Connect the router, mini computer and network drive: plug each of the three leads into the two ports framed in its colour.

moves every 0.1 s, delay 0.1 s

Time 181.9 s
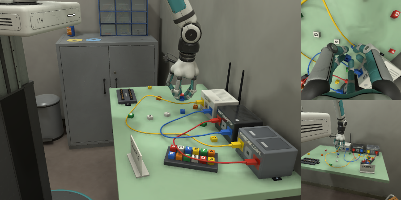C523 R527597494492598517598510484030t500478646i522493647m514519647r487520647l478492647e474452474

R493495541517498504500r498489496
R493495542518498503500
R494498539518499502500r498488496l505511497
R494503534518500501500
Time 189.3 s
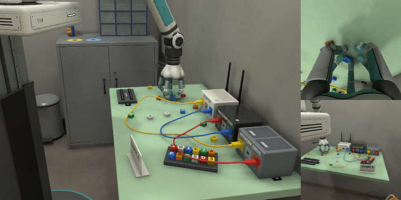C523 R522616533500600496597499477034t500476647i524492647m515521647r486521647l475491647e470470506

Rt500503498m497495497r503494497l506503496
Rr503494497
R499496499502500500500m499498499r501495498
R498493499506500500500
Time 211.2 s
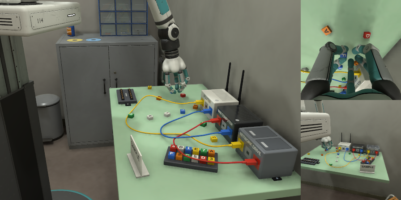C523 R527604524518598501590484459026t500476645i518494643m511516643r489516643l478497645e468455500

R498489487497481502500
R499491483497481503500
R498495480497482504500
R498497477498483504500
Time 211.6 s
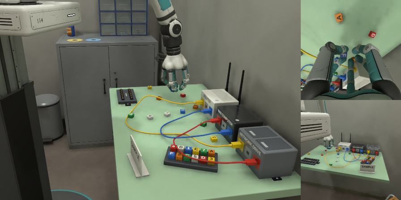C523 R526600518514599501598487486026t500476645i518494643m511516643r489516643l478497645e468452496

R498497476498482503500
R498497475498482503500
R498497475499483504500
R499498475500483504500
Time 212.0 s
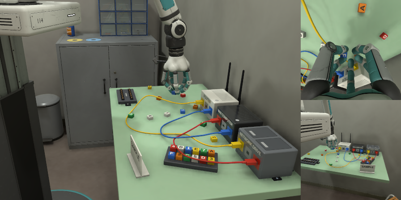C523 R526599508508600501599492513026t500476645i518494643m511516643r489516643l478497645e469450490

R500499475500483503500
R501499475500483502500
R502499475501483502500
R503500475502483502500
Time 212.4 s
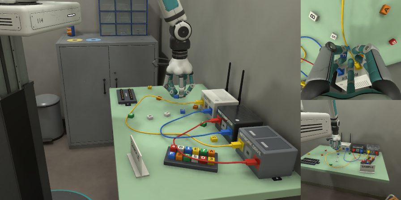C523 R526599497503600503593496537026t500476645i518494643m511516643r489516643l478497645e471450483

R503501475502483501500
R504500476503483500500
R504500476503483500500
R504501476503483500500
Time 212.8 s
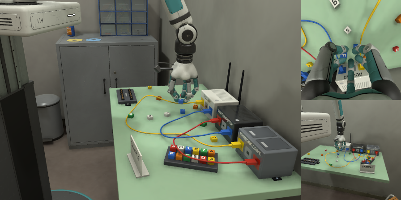C523 R529600487500600508580495559026t500476645i518494643m511516643r489516643l478497645e473451475

R503501477504483500500
R503503481504482499500
R502506486504481499500
R501508490504481498500
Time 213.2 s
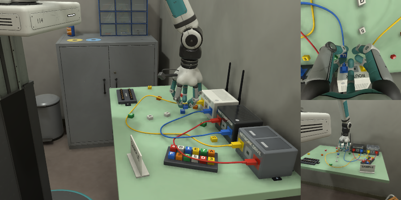C523 R530601478498599513562491578026t500476645i518494643m511516643r489516643l478497645e475453468

R500508493504483498500
R500506495503487499500
R500504497502491499500
R499502498502495499500
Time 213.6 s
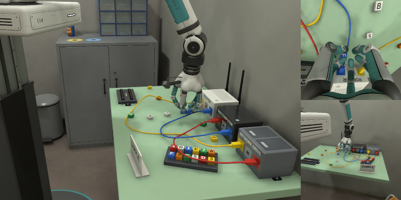C523 R531605476496598518542486590025t500476645i518494643m511516643r489516643l478497645e477458464

R499500499
hold
hold
R499501500
R499504500
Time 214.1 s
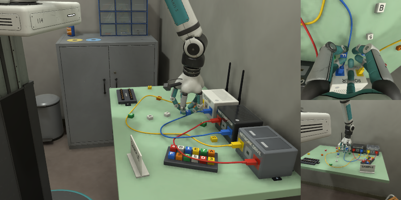C523 R531605476496598519540484590026t500476645i518494643m511516643r489516643l478497645e477459464

R499506500
R499507500
R498509500
R498510499
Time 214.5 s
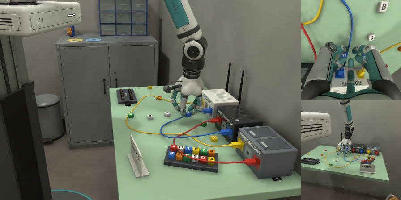C523 R531608476496598519540484590025t500476645i518494643m511516643r489516643l478497645e478461464

R499509499
R499508500
R499507500
R499505500
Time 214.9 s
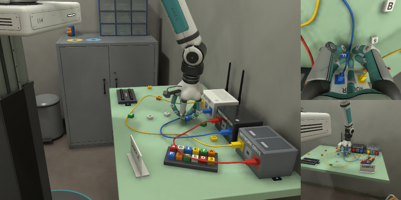C523 R531613476496598519540484590025t500476645i518494643m511516643r489516643l478497645e479465464

R499504500
R499503500
hold
Rr500499500l505498499
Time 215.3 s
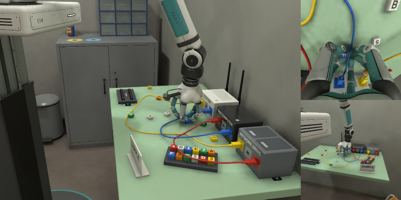C523 R531615476496598519540484590025t500476645i518494643m511516643r489516643l478497645e479467464

Rt500500499i503499502m502502502r498502502l501497500
Rt500494501i510497503m506508503r494508503l495495501
Rt500491501i514496503m508511503r492511503l490493502
Rt500492501m507510502r493510502l490493501
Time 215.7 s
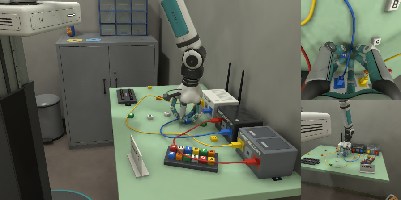C523 R531615476496598519540484590031t500474645i521493645m513518645r487518645l476496645e479467464

Rt500493501i507498501
Rt500494501
Rt500495501l498499501
Rt500495501
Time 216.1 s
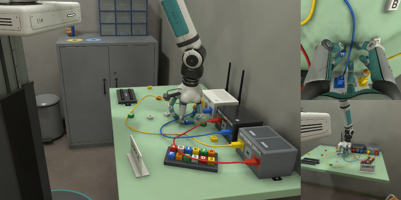C523 R531615476496598519540484590052t500466646i532490647m520527647r480527647l467489646e479466464

hold
R498501500
hold
R498501501t500501500i497501499m497497499r502497499l503501499
R498500501t500505499i492502497m495493497r505493497l508503497
R498500502
R498500502t500500501i503499501m502502501r498503501l498500501
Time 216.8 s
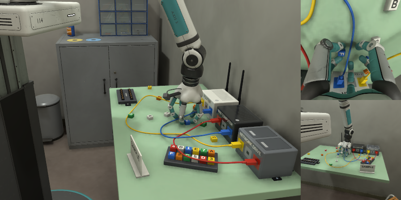C523 R531615476496598518540485591048t500466646i529491646m518525646r482525646l470490646e479466464

R498499502m504505502
Rt500496502l494498502
R499499501
Rt500497501
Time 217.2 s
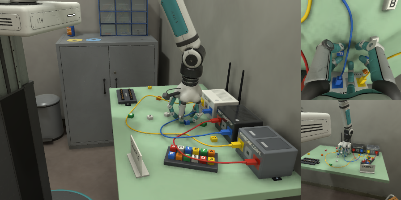C523 R531615478496598519540484590049t500468646i531490646m519526646r480527646l469490646e479466465

Rt500497501
hold
Rt500497501
hold
R498498499
R498496499
R499491498t500498500
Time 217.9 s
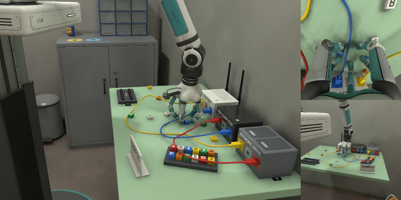C523 R531614478496598519540484590052t500466647i532490647m520527646r480528647l468489646e479466465

R499485498t500501499
R498479498t500502499
R498474499
R494469498
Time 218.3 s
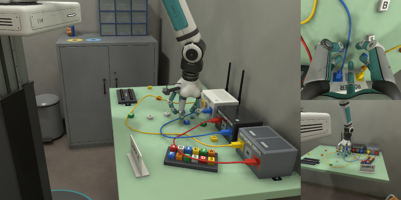C523 R530609477496598519540484590053t500465647i532490647m520527646r480528647l468489646e478461465

R490466498
R484464497
R480464496
R480466496
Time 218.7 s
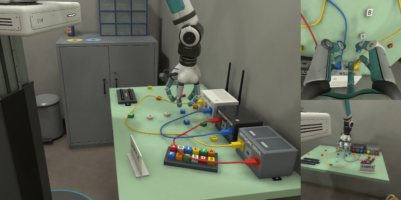C523 R526595477496598519540484590052t500466646i532490647m520527646r480528647l468489646e473448464

R482471496
R486479497
R491486498
R495493499
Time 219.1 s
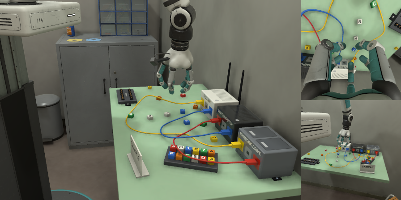C523 R519583475496598519540484590052t500466646i532490647m520527646r480528647l468489646e465436464

hold
hold
hold
R501499494501503500500
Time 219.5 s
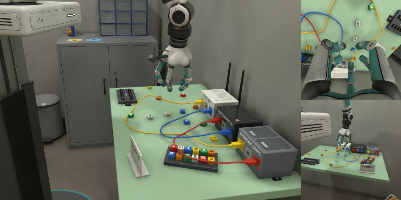C523 R518581475496598519540484590052t500466646i532490647m520527646r480528647l468489646e464434463

R504500486503508499500
R507501476506514499500
R510502467508519499500t500501500i498501500m499499500r501499500l501500500
R513503460510524498500t500505500i495502500m497496500r503496500l505501500
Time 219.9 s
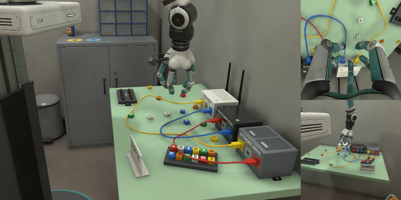C523 R521582468500597525553479582052t500466646i532490647m520527646r480528647l468489646e465435459

R515503456511527497500t500508500
R515503453511528496500t500505500i495501500m497496500r503496500l505502500
R515504452511528495500t500505500i495501500m497496500r503496500l505502500
R516504451510527494500t500503500i496501500m497496500r503496500l505502500
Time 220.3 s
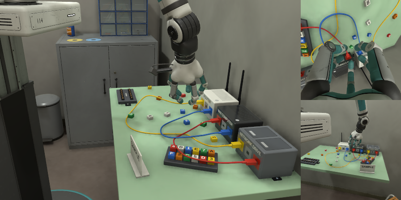C523 R529583449517591537579465550041t500472646i527491647m517523646r483524647l473491647e465440444

R516504452509526494500t500502499i497501499m498498499r502497499l503501499
R516504453509525493500t500507497i491503496m495493496r506492496l509503496
R516504454508524493500t500501499i498501499m499499499r501498499l502501499
R517506457507523493500t500504499i494502498m497495498r504495498l506502498
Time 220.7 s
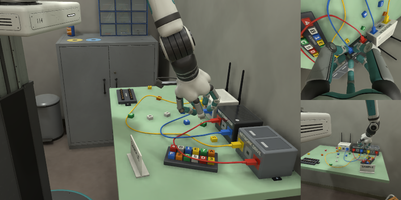C523 R537585429540583539587453511028t500478645i520493645m513518644r487518645l479493645e464446430

R517508461507522492500t500505498i491503496m495492496r505493496l509503496
R518510464506521492500t500507497i490503495m493491495r506491495l510503495
R519511467506520492500t500496502i506498503m503505503r496505503l494498503
R519512470505519491500r494508505
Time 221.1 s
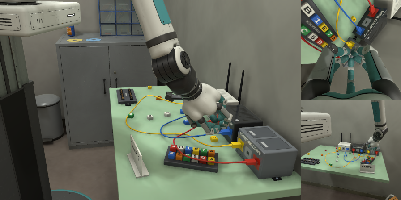C523 R546589411560574531580444478013t500483643i512496641m508511641r492511641l487496641e463454421

R519513472504518492500m506508505
R517514478503516493500
R516516484503513494500
R514518490502509495500
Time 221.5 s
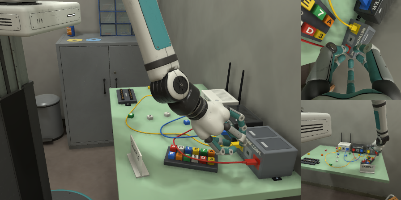C523 R554595400574565518565438456032t500476646i522493646m514519646r486519647l477493646e465465417

R512518494500505497500i501500500
R509517498500502498500
R506515500
R504512500
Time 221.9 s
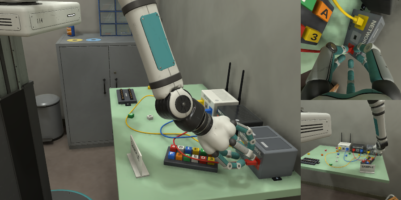C523 R560603397577562514560437451032t500476646i523492646m514519646r486519647l477492646e467476416

R502508500
R501504501
R500502501
R500500500
